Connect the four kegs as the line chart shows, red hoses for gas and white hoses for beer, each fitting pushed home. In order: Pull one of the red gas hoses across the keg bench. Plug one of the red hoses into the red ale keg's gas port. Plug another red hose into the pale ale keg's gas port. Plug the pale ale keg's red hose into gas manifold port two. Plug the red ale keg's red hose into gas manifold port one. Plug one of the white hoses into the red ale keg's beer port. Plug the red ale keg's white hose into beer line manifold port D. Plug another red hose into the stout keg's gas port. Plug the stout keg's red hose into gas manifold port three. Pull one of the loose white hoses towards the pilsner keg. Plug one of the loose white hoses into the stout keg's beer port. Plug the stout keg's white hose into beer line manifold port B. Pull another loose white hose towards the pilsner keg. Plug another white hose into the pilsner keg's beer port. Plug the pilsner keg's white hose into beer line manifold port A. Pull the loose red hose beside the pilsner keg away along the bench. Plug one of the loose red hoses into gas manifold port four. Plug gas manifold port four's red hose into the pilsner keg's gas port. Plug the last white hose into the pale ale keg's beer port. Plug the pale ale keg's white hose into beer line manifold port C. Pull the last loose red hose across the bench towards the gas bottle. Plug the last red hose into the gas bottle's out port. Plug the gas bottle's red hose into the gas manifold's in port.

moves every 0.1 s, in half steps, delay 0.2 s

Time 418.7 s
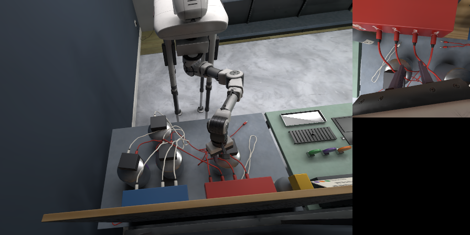C557 R538699320515595473412500452036e568664418

R579504608502440503500e555482584
R579502608501440502500e549482586
R579500608501440502500e543484588
R577502610501440502500e538486587
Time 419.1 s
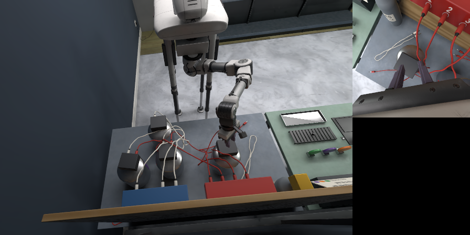C557 R554699341523595481440499420036e580660435

R577502610501438502500e533486590
R577502610501438502500e527488590
R578502611501440502500e523492590
R577502610501440502500e522500589
